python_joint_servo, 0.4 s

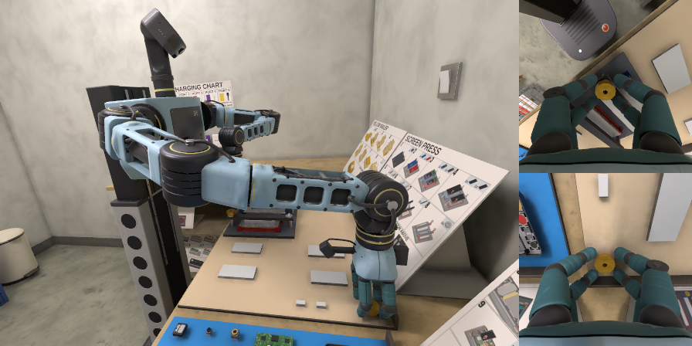R joints 75 36 -84 49 83 -80 -77, 599 -336 28, 0 0 -100, 1 100 0, 23, tips 19 -20 131, 19 20 131, -19 20 131, -19 -19 131. L joints 79 28 -98 138 -106 89 163, 238 47 80, 0 0 -100, 61 79 0, 21, tips 19 19 131, 19 -19 131, -19 -19 131, -19 19 131. Torso joints 660. Base. Camera 494 -720 410, -21 93 -29, 98 19 -9
right.servo_j([1.302, 0.635, -1.460, 0.862, 1.441, -1.390, -1.339])
right.gripper.move(0.023)
right.move_thumb(0.019, -0.020, 0.131)
right.move_index(0.019, 0.020, 0.131)
right.move_middle(-0.019, 0.020, 0.131)
right.move_ring(-0.019, -0.019, 0.131)
left.servo_j([1.375, 0.490, -1.706, 2.416, -1.854, 1.552, 2.850])
left.gripper.move(0.021)
left.move_thumb(0.019, 0.019, 0.131)
left.move_index(0.019, -0.019, 0.131)
left.move_middle(-0.019, -0.019, 0.131)
left.move_ring(-0.019, 0.019, 0.131)
torso.move(0.660)
base.move(0.000, 0.000, 0.000)

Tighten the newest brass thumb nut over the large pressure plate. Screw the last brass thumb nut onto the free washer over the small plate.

right.servo_j([1.296, 0.628, -1.460, 0.850, 1.439, -1.382, -1.343])
right.gripper.move(0.021)
right.move_thumb(0.019, -0.017, 0.131)
right.move_index(0.019, 0.017, 0.131)
right.move_middle(-0.019, 0.018, 0.131)
right.move_ring(-0.019, -0.017, 0.131)
left.servo_j([1.371, 0.492, -1.714, 2.416, -1.869, 1.546, 2.846])
left.gripper.move(0.019)
left.move_thumb(0.019, 0.016, 0.131)
left.move_index(0.019, -0.016, 0.131)
left.move_middle(-0.019, -0.016, 0.131)
left.move_ring(-0.019, 0.016, 0.131)
